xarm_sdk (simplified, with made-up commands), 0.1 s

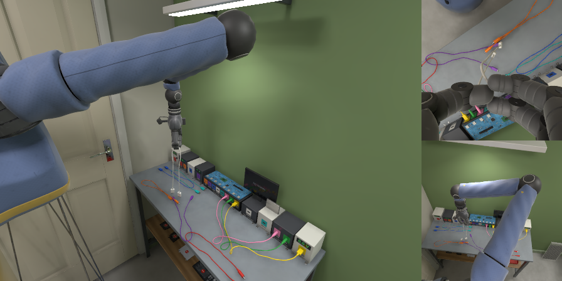R 645 -127 343, 0 0 -100, 69 73 0, 0, tips 0 -9 159, 15 4 160, -15 5 160. Base. Camera 37 -882 814, 69 60 -41, 66 -75 1
arm.set_servo_cartesian([645.2, -127.0, 343.3, -179.9, 0.0, 136.7])
arm.set_gripper_position(0)
arm.move_thumb(0.0, -9.4, 158.8)
arm.move_index(15.2, 4.4, 160.1)
arm.move_middle(-15.2, 4.9, 160.3)
base.move(0.0, 0.0, 0.0)

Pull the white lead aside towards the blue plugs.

arm.set_servo_cartesian([645.2, -128.6, 343.6, -180.0, -0.1, 136.8])
arm.move_thumb(0.0, -3.0, 155.0)
arm.move_index(15.2, -0.4, 157.2)
arm.move_middle(-15.2, -0.8, 157.5)
